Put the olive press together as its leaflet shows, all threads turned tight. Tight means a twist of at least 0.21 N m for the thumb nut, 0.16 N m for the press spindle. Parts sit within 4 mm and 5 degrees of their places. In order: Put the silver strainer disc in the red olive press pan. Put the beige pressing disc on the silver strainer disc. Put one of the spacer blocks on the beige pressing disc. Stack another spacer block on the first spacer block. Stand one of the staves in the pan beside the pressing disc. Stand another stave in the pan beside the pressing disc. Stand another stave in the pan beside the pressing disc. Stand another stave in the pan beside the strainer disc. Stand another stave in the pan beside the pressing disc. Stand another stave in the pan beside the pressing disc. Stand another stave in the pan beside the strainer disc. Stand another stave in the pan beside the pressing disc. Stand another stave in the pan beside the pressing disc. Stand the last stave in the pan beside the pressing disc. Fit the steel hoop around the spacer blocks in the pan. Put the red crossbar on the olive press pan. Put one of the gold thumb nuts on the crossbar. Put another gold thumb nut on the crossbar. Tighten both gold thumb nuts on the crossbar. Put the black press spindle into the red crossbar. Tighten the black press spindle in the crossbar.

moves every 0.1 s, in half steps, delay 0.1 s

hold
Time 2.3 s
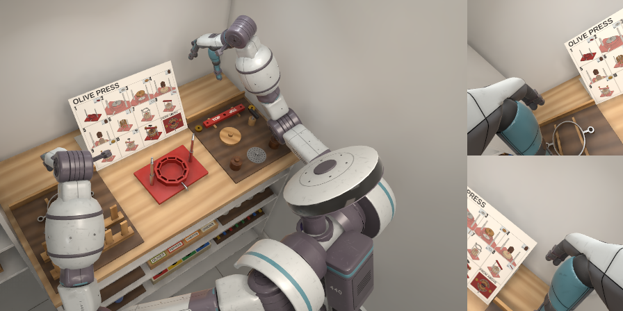C553 R520779550500600500427500568119t521486652i530630654m506630655e604815516 L420791422500600500573500432119t522514652i530370654m506370654e458804313

hold
Ri501500500m501500500
Ri503500500m502500500
Rm503500500
Ri503501500
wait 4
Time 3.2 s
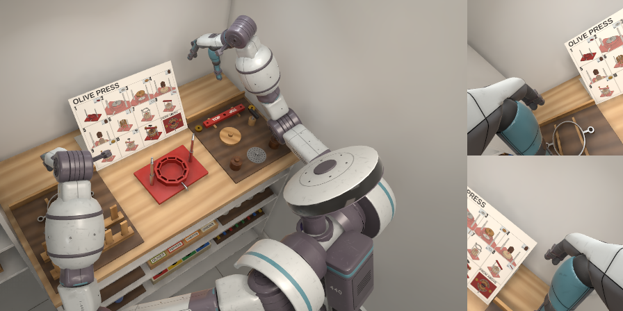C553 R520779550500600500427500568119t521486652i534630654m509630655e604815516 L420791422500600500573500432119t522514652i530370654m506370654e458804313

Li499500500m500502500
Li497500500m500524498
Li494500500m500553482
Li493500499m502568454
Lm503551448
Lm502524461
hold
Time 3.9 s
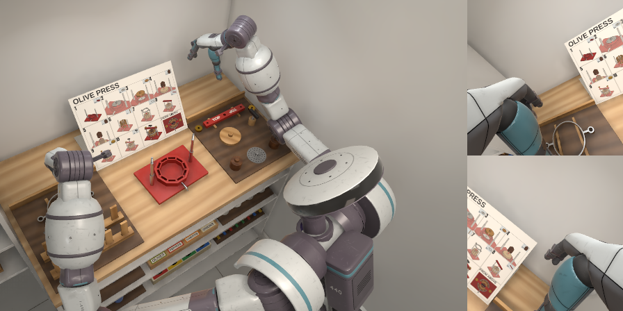C553 R520779550500600500427500568119t521486652i534630654m509630655e604815516 L420791422500600500573500432085t522514652i522374654m508443607e458804313

Lm500502492
Lm500500494
R500494500 L500494500
R501478498e499480497 L500478500e503490508
R501460498502500501500e503462495 L501460498502500501500e506476510
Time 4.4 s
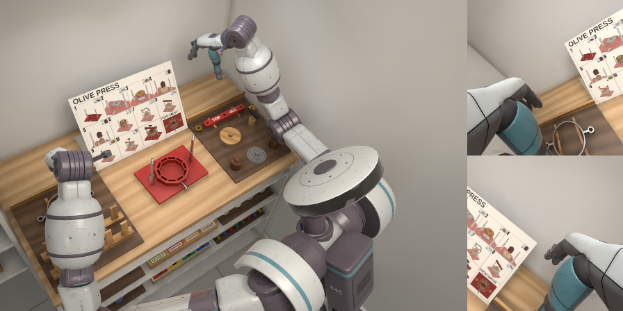C553 R520778550500600500427500568119t521486652i534630654m509630655e604813516 L420790422500600500573500432083t522514652i522374654m508445593e458803314

R503442499e503446493 L501444498e507460508
R504438497e503440495 L504440497e506456512
R503436499501500503500e503440495 L503438499501500503500e506454512
R500448500e506448492 L502448501e508456506
R500460500e508454488 L500458500e511456501
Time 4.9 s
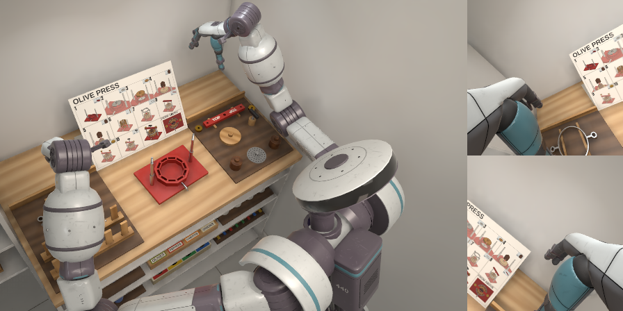C553 R520762550498600501427498568119t521486652i534630654m509630655e605798515 L421775421499600502573502432083t522514652i522374654m508445593e460792316

R501454498e508446488 L500454500e512454503
R501454498e511446485 L500454500e513452502
R503452499e512444484 L502456501e515452501
R502458501e513448482 L503458499e518454500
R500464500e514450480 L500464500e520458500
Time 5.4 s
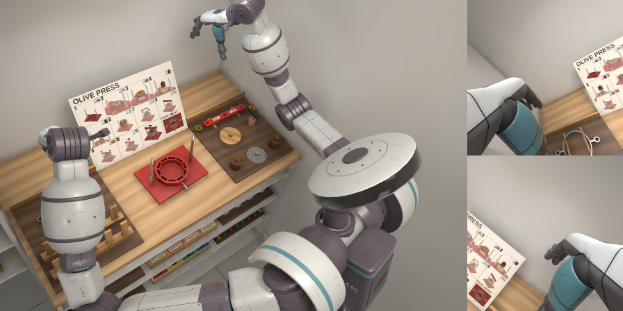C553 R521750549498600501427498568119t521486652i534630654m509630655e607784511 L421763421499600502573502432083t522514652i522374654m508445593e463779317

R497476501e516454476 L499474502e521462501
R496492503499500497500e518462471 L496490503498500499500e526468501
R496510505497500496500e513482477 L496508503496500498500e521486503
R496518505 L498518504e511502505
R496520503
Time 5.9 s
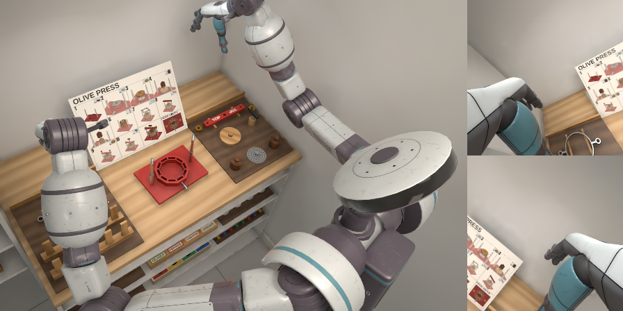C553 R520746550500600500427500568119t521486652i534630654m509630655e610777505 L421759421500600500573501432083t522514652i522374654m508445593e469774317

hold
L499482497502500501500
Ri500499500m500499500 Lt500499500i499501500
Rt500504501i500496501m500496500 L521504508502504501500t500496501i499505500
R500492500t500507501i500493501m500492500 L541510526503508504500t500493501i500507500
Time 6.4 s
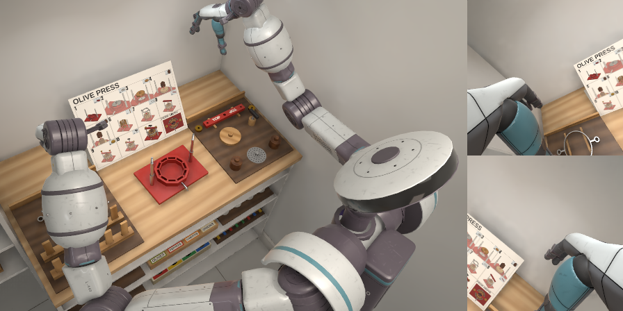C553 R520748550500600500427500568119t521486652i534629654m509630655e610777506 L421761422500600500573500432081t522513652i522377655m508445593e469775317

Rt500510501i500491501m500490500 L565520544503514504500t500491501i500507499
Rt500511500i500489500m500489500 L583524555503518504500t500489501i500506499
Rt500511500i500489500m500489500 L592526559505522504500t500489500i500507499
Rt500511500i500489500m500489500 L593526560505522503500t500489500i500508500
Rt500511500i500490500m500489500 L592528557505520503500t500489500i500510497
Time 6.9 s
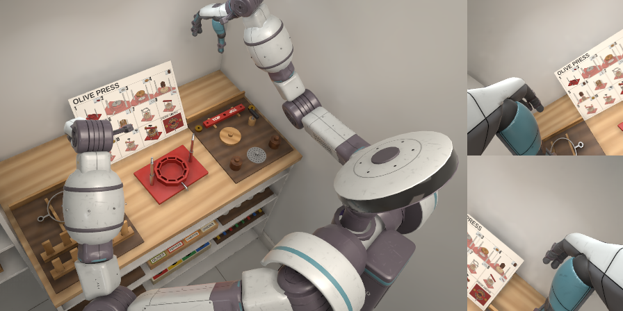C553 R520748550500600500427500568092t522502653i534614655m509614654e610776506 L440767434496600503562505421061t522498653i522389655m508445593e471782322

Rt500511500i500489500m500489500 L592530557505520503500t500491498i501511491
Rt500511500i500489500m500489500 L591530556505522503500t500490492i502511486
Rt500511500i500489500m500489500 L592530559505522503500t502489486i503510484
Rt500510500i500489500m500488500 L592530559506520501500t502489482i502509489
Rt500509500i500489500m500488500 L592532559506520501500i502509494
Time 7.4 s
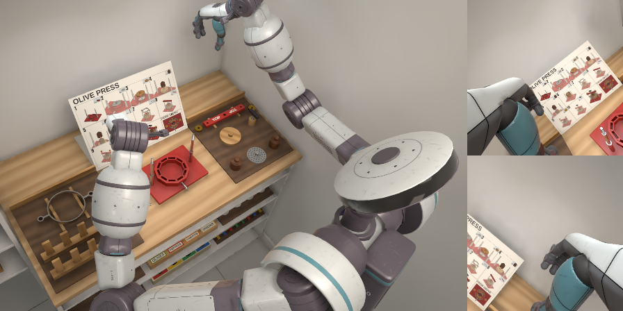C553 R520747550500600500427500568059t522518653i534597655m509598655e610776506 L464775449495599509546510412034t523481644i524407638m508445593e475791330

Rt500509500i500489500m500488500 L591532556506522501500t500493493i501509499
Rt500509500i500489500m500489500 L591532556505522503500t500492498i501505500
Rt500509500i500494500m500495500 L591534556505520503500t500492500i500501500
Rt500510500i500494500m500495500 L588534557506520501500t501497499i501505498m500500498
Rt500503499i500496499m500497499 L577528548506518501500t500505500i500501500m501500500
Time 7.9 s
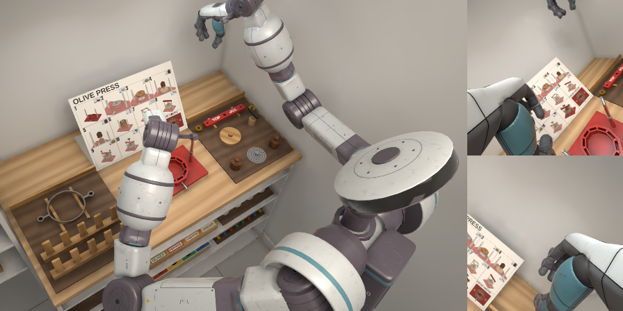C553 R520747550500600500427500568031t522531653i534582655m509582655e610776506 L487784464495599514529515405018t524469634i526416635m508445593e481799340

Rt500499500i500499500m500499500 L562520538506514501500t500503499i500501500
Rt499500500i500499500m500499500 L536512522504508500500t500498500m500500501
Rt500503500i500499500m500499500 L514506509
Rt501516496i499492498m500493497 Lt500495500
Rt500501500i500499500m500499500 Lt500496499i500504499m500500499
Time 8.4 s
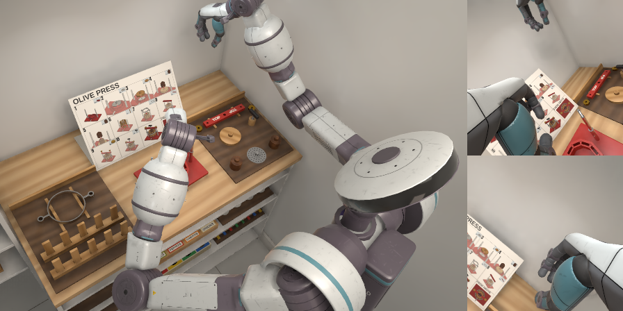C553 R520747550500600500427500568024t521535653i534579655m509580654e610776506 L498788471496598518520518404017t524469633i526417635m508445593e484802344

Rt500502500i500499500m500499500 Lt500499500i499500500m500501500
Rt499494502i501505501m500504502 Li500499500m500500501 B500501500
Ri500502500m500502501 Lt500500501m500500501 B500504499
B500508498
L499500497 B500512496
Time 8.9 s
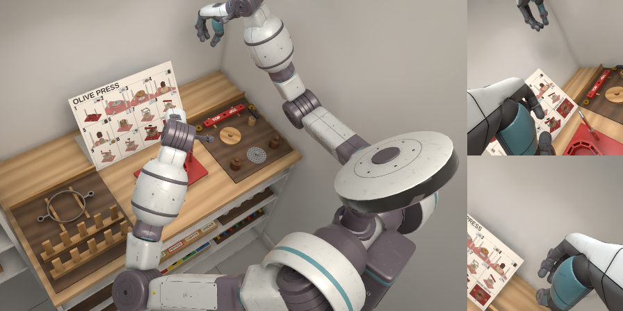C553 R520747550500600500427500568021t521537653i534579654m509579655e609776505 L498788470496598518520518404015t524467634i526417635m508446593e483802343

B500516495
B499520494
B499524494
B499527493
B500529492
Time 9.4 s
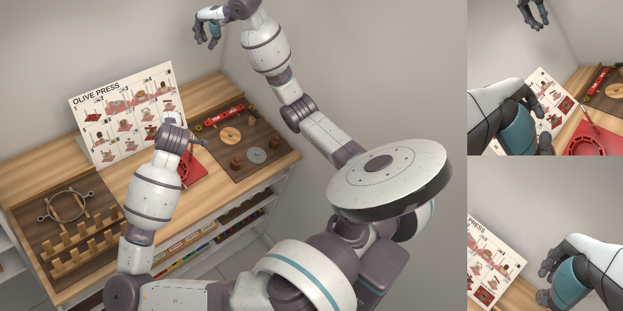C553 R517747544500600500428500570022t521537653i533579654m509579655e605776497 L494788465496598518519518403014t524466634i526417635m508446593e475803338

B500532491
B500534491
B499536490
B499538489
B499540489
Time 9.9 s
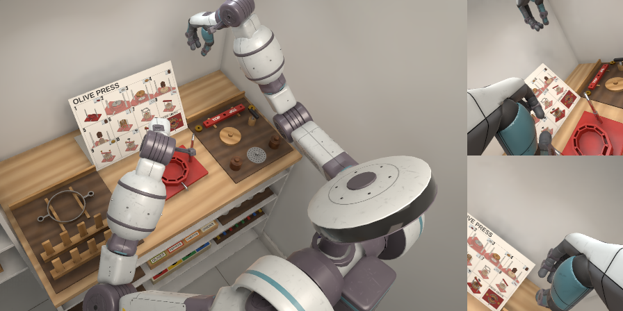C553 R511747535500600500431500572022t521537653i533579654m509579655e598776484 L485788457497598518515518403014t524466634i526417635m508446593e462803330

B500540489
B500540489
B500540489
B499540489
B499539489
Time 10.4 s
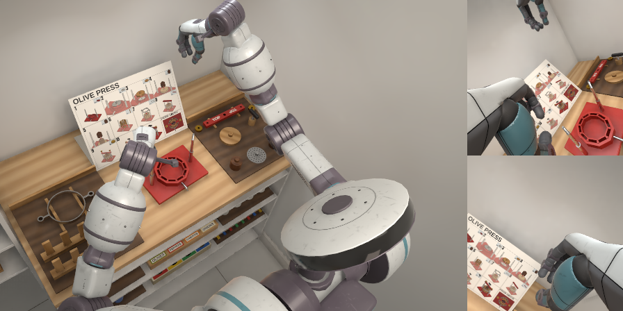C553 R503747524500600500434500575022t521537653i533579654m509579655e588776470 L474788447498598518511518402014t524466634i526417635m508446593e447803321

B499538489
B500537490
B500535490
B500532491
B499529492
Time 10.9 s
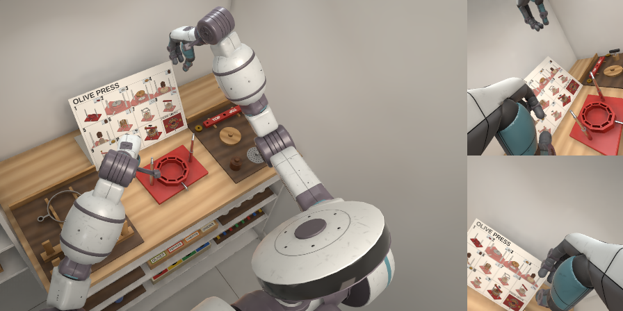C553 R496747514500600500437500577022t521537653i533579654m509579655e579776457 L465788438499598518508518402014t524466634i526417635m508446593e433803314

B499527493
B499524493
B500520494
B500516496
B500513497
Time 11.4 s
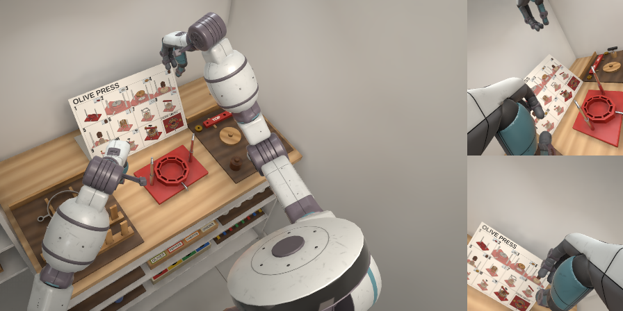C553 R492747508500600500439500579022t521537653i533579654m509579655e574776450 L458787432499598518505518402014t524466634i526417635m508446593e424802309

B500509498
hold
hold
hold
hold
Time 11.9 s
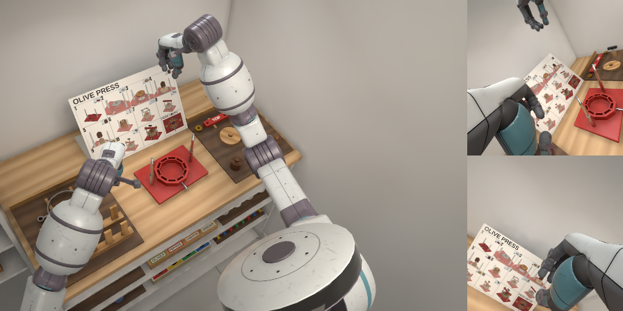C553 R490747506500600500439500579022t521537653i533579654m509579655e572776448 L456787431499598518505518402014t524466634i526417635m508446593e422803308

hold
hold
hold
hold
hold
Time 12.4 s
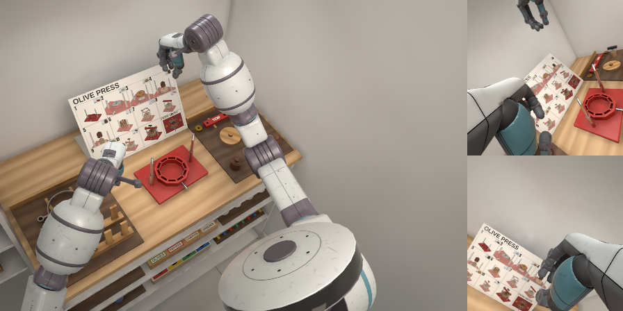C553 R490747506500600500439500579022t521537653i533579654m509579655e572776448 L456788431499598518505518402014t524466634i526417635m508446593e422803308

R524522500500498500500 L502516501
R548544501500496500500 L501530503
R570568502500492500500 L504528502
R581570503500492500500 L503506504499502502500
R588576502498492499500 L502498501
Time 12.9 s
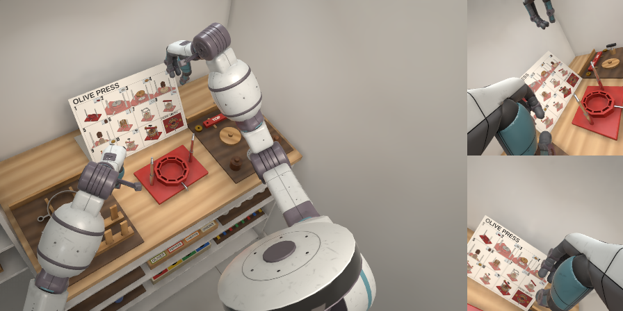C553 R501757506500600501436499577022t521537653i533579654m509579655e585787446 L457792432499598518505518402014t524466634i526417635m508446593e423804307

R586580501497492501500 L500500500500500500500
R585580503497490501500
R585578503500490500500
R586578501500492500500
R586580501498492499500
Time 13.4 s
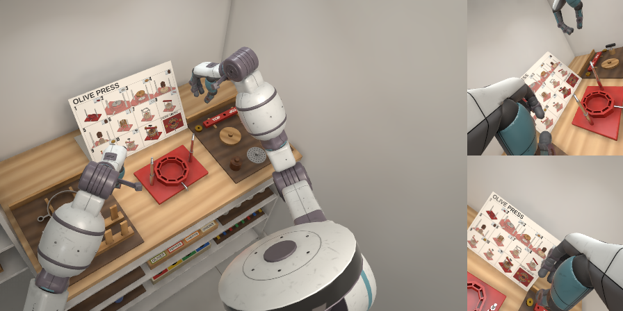C553 R523777507499600501430499571022t521537653i533579654m509579655e608803437 L457792432499598518504518402014t524466634i526417635m508446593e423804307

R586580501498492499500
R585578503498492499500
R583580502500490500500
R586578501500490500500e573536448
R586580501498492499500e567534448
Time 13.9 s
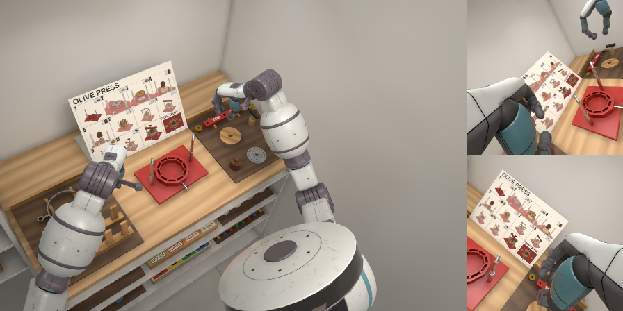C553 R545798507499600500424499565022t521537653i533579654m509579655e629813425 L457792432499598518504518402014t524466634i526417635m508446593e423804307

R586578501498492499500e565528447
R583578502501492498500e563524446
R583580502500492500500e559522446
R581584501498492499500e554520446
R581584501500492500500e549518448
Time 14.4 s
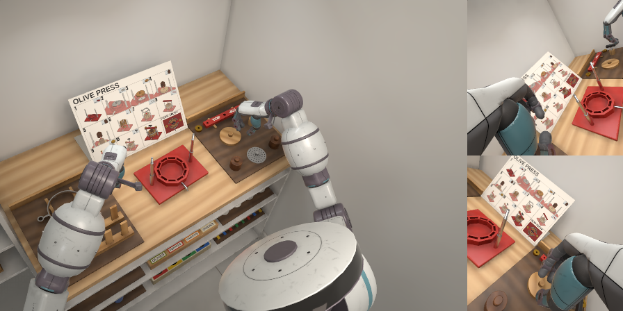C553 R567818506499600500420499560022t521537653i533579654m509579655e644820410 L457792432499598518504518402014t524466634i526417635m508446593e423804307

R575584500501492498500e541518451
R566590500501492498500
R542580500500494500500
R520564500500496500500
R506538501
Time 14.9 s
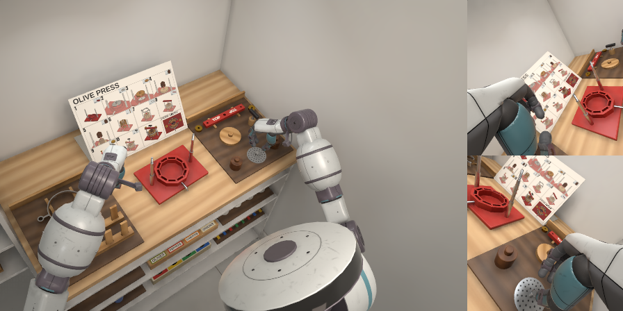C553 R583840506498600500416499554022t521537653i533579654m509579655e651824400 L457792432499598518504518402014t524466634i526417635m508446593e423804307

hold
R500500500
hold
R500502500
R496512500498498499500
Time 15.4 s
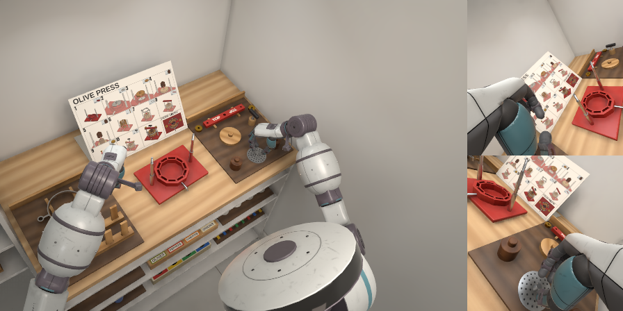C553 R584843506499600500416499554022t521537653i533579654m509579655e651824399 L457792432499598518504518402014t524466634i526417635m508446593e423804307

R494524499499498497500t500502500m500498500
R496530500t500505500i500496500m500495500
R498528499
R500516500t500505500m500495500
R500506500t500504500i500496500m500495500
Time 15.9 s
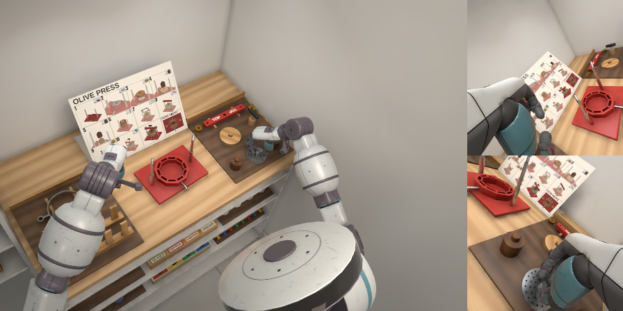C553 R583849506500600499415500553013t521541653i533575654m509574655e651825398 L457792432499598518504518402014t524466634i526417635m508446593e423804307

Rt500504500i500496500m500495500
Rt500504500i500496500m500495500
Rt500504500i500496500m500495500
Rt500499500i500501500m500494500
Rt501504499i500499500m500499499
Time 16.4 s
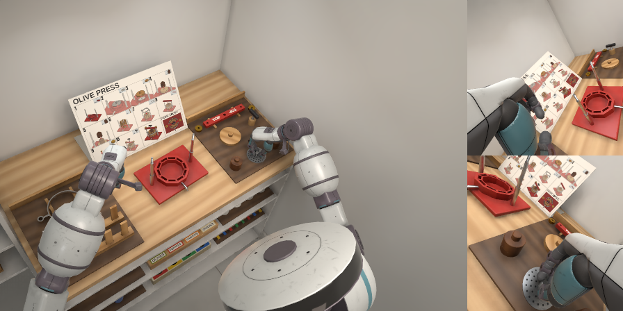C553 R583849506500600500415500553004t521545654i534571655m509568655e651826398 L457792432499598518504518402014t524466634i526417635m508446593e423804307

R500502500t501508497i499497499m500498498
Rm500498497
hold
Rt500507498i499495498m500496498
Rm500497499
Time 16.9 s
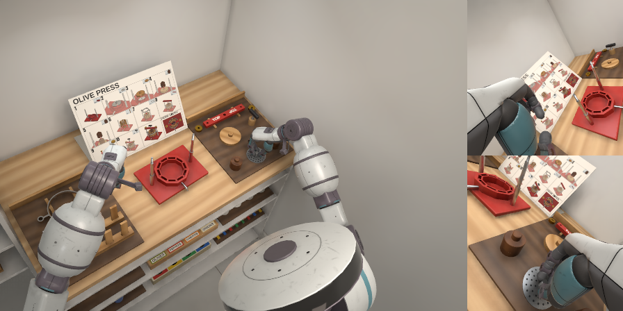C553 R583849506500600499415500553002t522546653i533572655m509567654e651826398 L457792432499598518504518402014t524466634i526417635m508446593e423804307

hold
hold
R496468498t501508498
R493436497t501509498e500488518
R489404495i499495498e501480527
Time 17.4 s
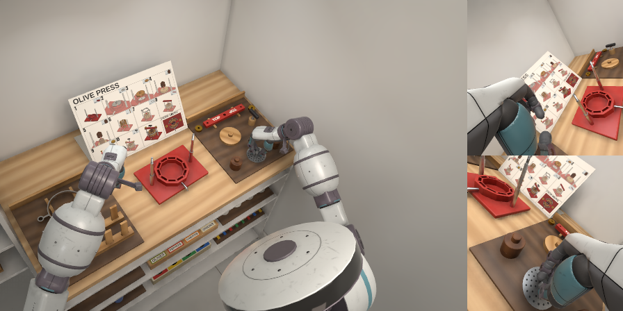C553 R582843506500600500415500553002t521546653i533571654m509567654e651824400 L457792432499598518504518402014t524466634i526417635m508446593e423804307

R482396487t501510497i499494498m500496498e501476531
R470390479i499493498e496474536
R456398470t501510497
R441416461m499495498
R427432454
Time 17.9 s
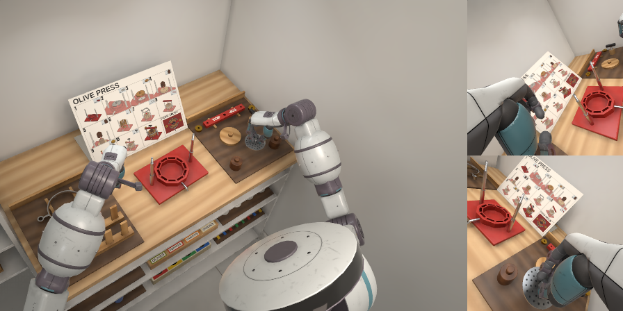C553 R573817500500600500415500553002t522547653i534571655m509567654e649819408 L457792432499598518504518402014t524466634i526417635m508446593e423804307

R417448447
R409458444e456508519
R407470440t501510497m500499500e448514515
R405478439e447514515
R406484438e446514512
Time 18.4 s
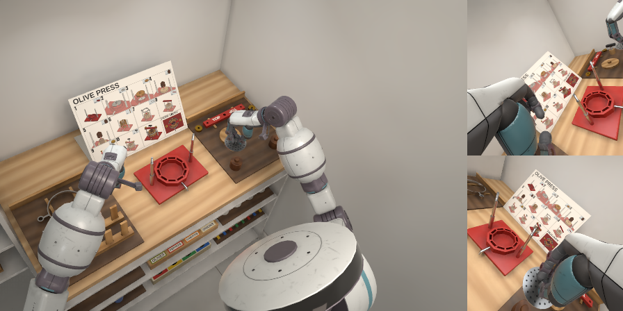C553 R550808486500600500415501553000t521548653i534572655m509565654e638820413 L457792432499598518504518402014t524466634i526417635m508446593e423804307

R407486440i498491497m500498499
R402490454
R397494471
R390498485
R388502493e409504519
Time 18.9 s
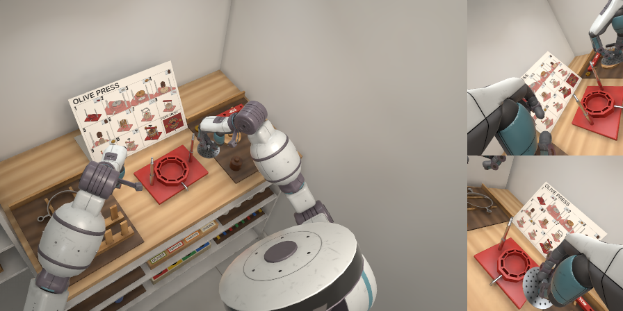C553 R523805475501600499415501553000t521548653i534571655m509565654e621821419 L457792432499598518504518402014t524466634i526417635m508446593e423804307

R393516496
R404536497
R424564497
R444588498
R465606499
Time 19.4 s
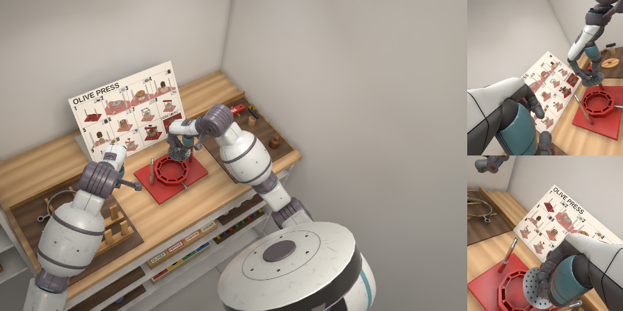C553 R500817475501600499415501553000t521548653i534571655m509565654e605825418 L457792432499598518504518402014t524466634i526417635m508446593e423804307

R479608501
R492596503
R497574501t503510497m500499500
R502540501
R502514501
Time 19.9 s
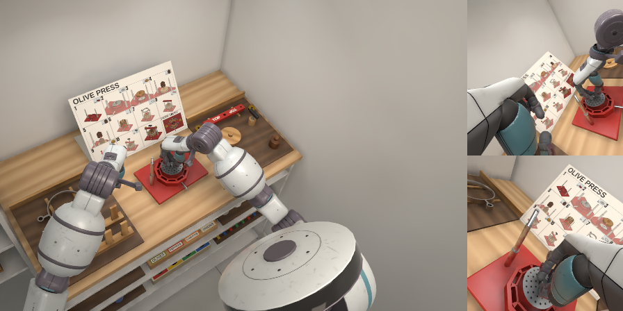C553 R497838475500600499415501553000t521548653i534571655m509565654e608831410 L457792432499598518504518402014t524466634i526417635m508446593e423804307

R502502501
hold
hold
hold
R503508499499500506500
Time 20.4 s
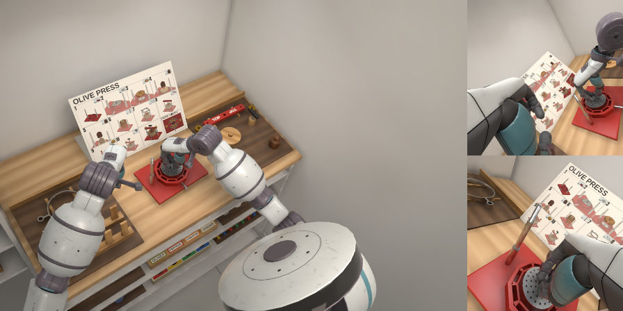C553 R497838475500600499415500553000t521548653i534571655m509565654e608831410 L457792432499598518504518402014t524466634i526417635m508446593e423804307

R504518500499500511500
R505526498498500508500
R503524499
R500528500
R497528501e498510486
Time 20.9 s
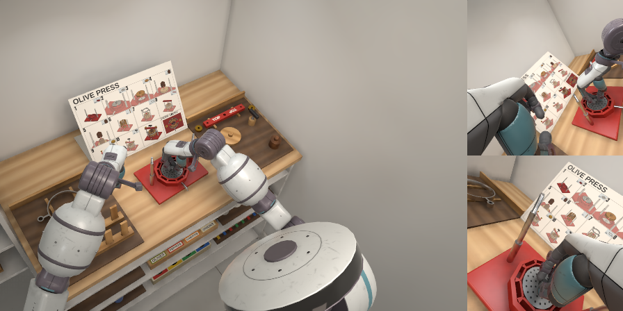C553 R498844475495600499415496553000t521548653i534571655m509565654e611834406 L457792432499598518504518402014t524466634i526417635m508446593e423804307

R498518499
hold
hold
hold
R502502501t502508498i498492498
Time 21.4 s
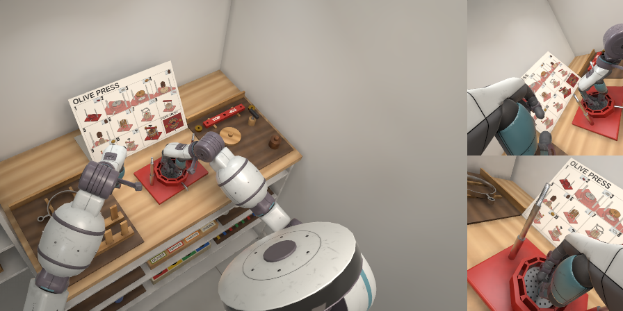C553 R498847475495600499415496553000t521548653i534571655m509565654e610835404 L457792432499598518504518402014t524466634i526417635m508446593e423804307

R500504500t501503499i499497499m500499500
R500502500t500499500i500501500m500501500
hold
Rt500499500i500501500m500502500
Ri500501500m500502500
